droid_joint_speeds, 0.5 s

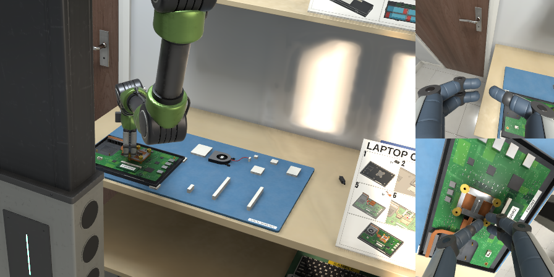R joints -44 10 75 -11 -49 -161, 446 113 899, -5 -3 -100, -87 -50 6, 4, tips 0 -11 146, 12 10 147, -12 10 147. L joints 42 -13 129 57 -96 58, 461 371 1151, 71 15 -68, 18 -98 -2, 12, tips 0 15 129, 12 -14 130, -12 -14 131. Torso joints 819. Base. Camera -997 -737 1854, 82 33 -47, 41 -91 7

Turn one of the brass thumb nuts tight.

[-0.16, 0.23, -0.31, -0.83, -0.91, 2.13, 1.00, 0.000, 0.018, -0.005, 0.000, 0.000, -0.003, 0.000, -0.002, -0.004, 0.00, 0.00, 0.00, 0.00, 0.00, 0.00, 0.90, 0.000, 0.000, 0.000, 0.000, 0.000, 0.000, 0.000, 0.000, 0.000, 0.000, 0.000, 0.000, 0.000]
